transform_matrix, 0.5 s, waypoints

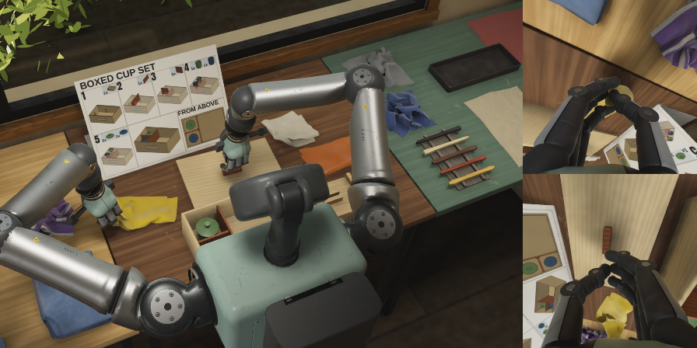R 569 -118 105, 21 3 -98, -97 -11 -21, 0, tips 0 -7 145, 23 2 146, 0 7 148, -23 2 146. L 533 251 83, 11 -14 -98, 92 38 5, 0, tips 0 7 145, 23 4 144, 0 -10 149, -23 4 145. Base. Camera -522 378 1554, 55 -30 -78, -42 -91 5
right matrix: 0.111 -0.972 0.209 0.569 -0.994 -0.108 0.027 -0.118 -0.004 -0.211 -0.978 0.105; gripper: 0.000; thumb: 0.000 -0.007 0.145; index: 0.023 0.002 0.146; middle: 0.000 0.007 0.148; ring: -0.023 0.002 0.146
left matrix: -0.363 0.925 0.113 0.533 0.916 0.377 -0.141 0.251 -0.173 0.052 -0.984 0.083; gripper: 0.000; thumb: 0.000 0.007 0.145; index: 0.023 0.004 0.144; middle: 0.000 -0.010 0.149; ring: -0.023 0.004 0.145
base: 0.000 0.000 0.000

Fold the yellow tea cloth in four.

right matrix: 0.111 -0.972 0.209 0.568 -0.994 -0.108 0.027 -0.118 -0.003 -0.211 -0.978 0.105; thumb: 0.000 -0.004 0.144; middle: 0.000 0.004 0.147
left matrix: -0.431 0.896 0.103 0.535 0.888 0.442 -0.127 0.250 -0.159 0.037 -0.987 0.088; thumb: 0.000 -0.002 0.141; index: 0.023 0.004 0.145; middle: 0.000 0.002 0.145
